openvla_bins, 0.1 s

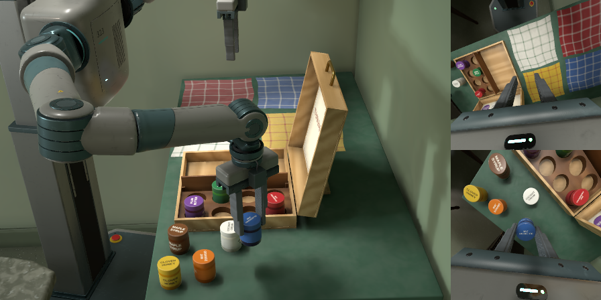R 54 161 1307, 5 85 53, 82 -34 46, 48. L 20 -273 1664, 5 85 52, 19 -52 83, 47. Base. Camera 1751, -5 -85 -52

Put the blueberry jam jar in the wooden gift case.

128 119 143 128 128 128 83 128 128 128 128 128 128 93 128 128 128
